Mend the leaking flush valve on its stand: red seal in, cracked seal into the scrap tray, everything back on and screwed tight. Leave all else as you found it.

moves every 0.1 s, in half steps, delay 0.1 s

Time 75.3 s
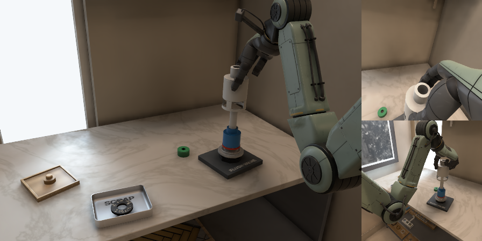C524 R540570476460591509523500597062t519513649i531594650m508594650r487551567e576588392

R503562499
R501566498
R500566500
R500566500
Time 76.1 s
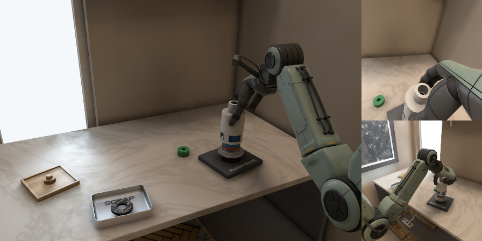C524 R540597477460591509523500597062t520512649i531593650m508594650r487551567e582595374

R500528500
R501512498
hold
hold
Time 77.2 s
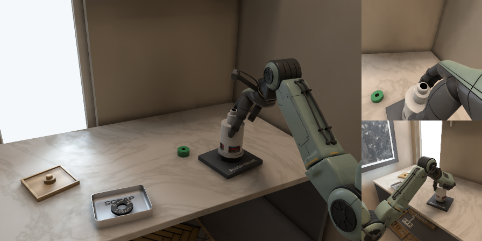C524 R540604476460591509523500597066t520510649i531595650m508595650r487551567e583596370

Rt500494500i500508500m500509500r500499504
Rt500492500i500511500m500511500r500497507
Rt500491500i500512500m500512500r500498509
Ri500509500m500508500r500499507
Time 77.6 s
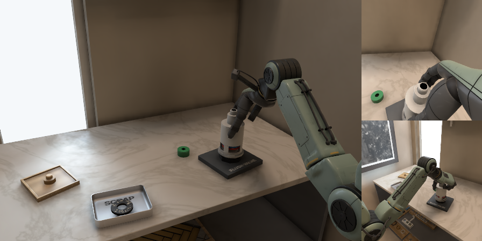C524 R540604476460591509523500597083t520503649i531605650m508605650r487549572e583596370

R504498500t500502500i500499500m500498500r500500506
R519484496i500497500
R536466492m500496500
R551454488t500504500i500498500
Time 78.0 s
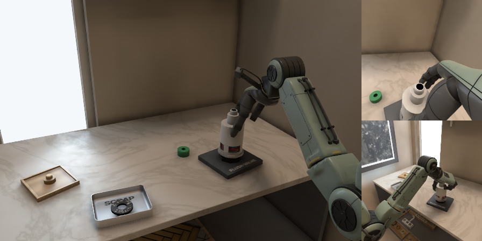C524 R543602476460591509523500597085t520503649i531607650m508606650r487549580e584596370

R553450489t500499500i500502500
R524454495500496496500t500504500i499499499m500497499r500500499
R488460503498494490500t499500500i500501500m500500499r500499500
R447470516496494485500t500501500i500501500m500499500r500499500
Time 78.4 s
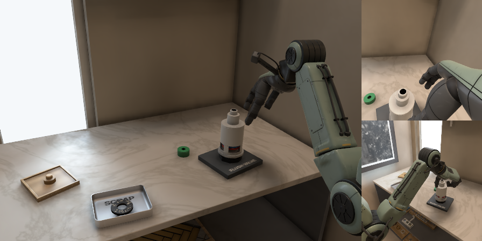C524 R551591474462592509522499598082t520505649i531607650m508604649r487549579e585596373

R417478524496492481500t500508500i500497500m500497500r500500498
R400496528497490477500t500500499i500499500m500501501r500501500
R397516529497490477500t500501500m500501500
R405538526498490479500t500497500i500500499m500503500
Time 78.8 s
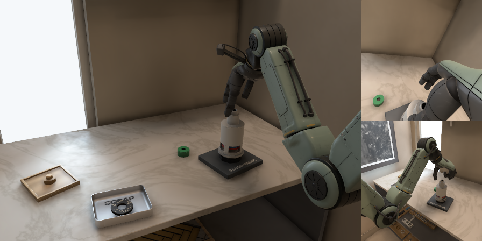C524 R533589479476597504516499599078t519508649i531606650m508604650r487549579e575591385

R413556523499492482500i500499500m500501500
R421570520498492484500
R428578518498492484500
R437586518499494487500
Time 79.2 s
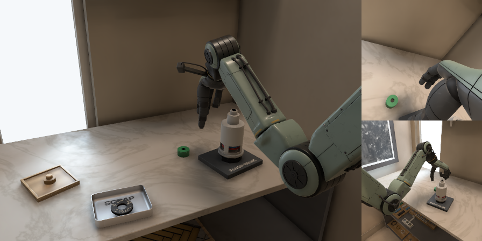C524 R515602484490600501509500600080t519506649i531606650m508606650r487549580e564586389

R443584516500494489500
R455572513501496492500
R467554510501498494500
R483530503
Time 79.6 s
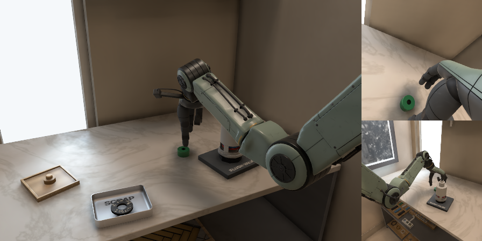C524 R503619487500600499505501600080t519506649i531606650m508606650r487549580e558583391

hold
hold
hold
R502524501t500501500m500498500
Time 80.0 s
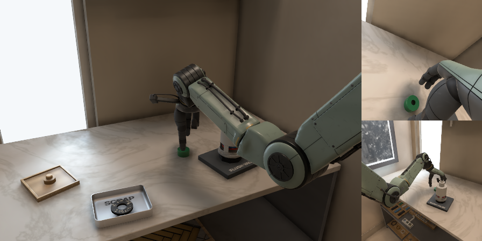C524 R502621487500600500505500600080t519506649i531606650m508606650r487549580e556583391

R502546501t500505500i500496500m500495500
R502550501t500508500i500492500m500492500
R502542501502498501500t500510500i500490500m500490500
R501524498t500511500i500489500m500489500
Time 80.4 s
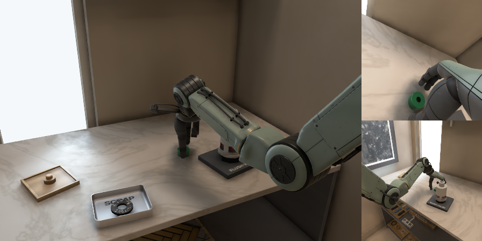C524 R502630488500600500505500600068t520512649i531600650m508599650r487549580e557583390

R501506498t500510500i500489500m500489500
Rt500509500i500489500m500489500
Rt500509500i500490500m500489500
Rt500510500m500495500
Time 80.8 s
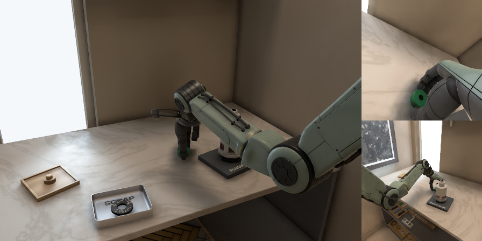C524 R502632488500600500504500600042t520524649i531586650m508585650r487549580e558584389

R500500500t500510500i500494500m500495500
Rt500502499i500497499m500497499
Rt501511497i499492498m500492497r500500497
Rt502521493i498488496m499488495
